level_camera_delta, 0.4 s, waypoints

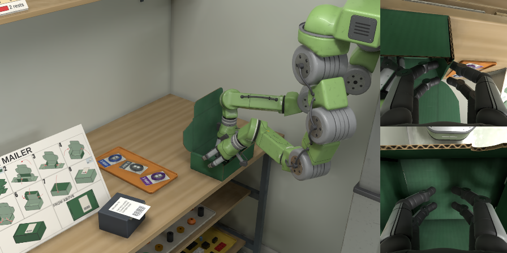R 176 1073 1761, -1 100 0, -59 0 -81, 29, tips 18 -22 147, 18 23 147, -18 24 147, -18 -22 147. L 99 1018 1637, -62 71 34, -52 -3 -85, 17, tips 19 16 142, 18 -17 142, -18 -14 141, -18 14 141. Base. Camera 1091, 1 47 88, 100 -3 0

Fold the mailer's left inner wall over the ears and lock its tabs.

R504511500499500499504t500497501i500501501m500502501r500493503 L499500499501491508484t500500500i500508497m500500500r500500500 B500500500
